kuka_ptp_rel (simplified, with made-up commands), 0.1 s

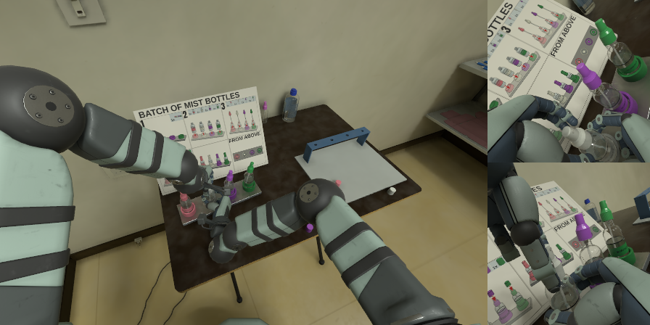R joints 81 -9 47 86 16 84 48, 532 117 56, 66 71 -25, 73 -68 0, 22, tips 15 21 105, 20 54 105, 4 57 105, -8 36 47. L joints 130 4 26 112 28 18 5, 526 113 104, 1 1 -100, -100 1 -1, 36, tips 13 -15 105, 20 -64 105, 6 -64 105, -8 -34 55. Torso joints 665. Base. Head 0 48. Camera 133 1 661, 67 0 -75, 0 -100 0

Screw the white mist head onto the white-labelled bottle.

R: GRIP(7.2)
L: PTP_REL {A1 -0.05, A2 -0.20, A3 0.13, A4 0.03, A5 0.14, A6 0.06, A7 0.26}
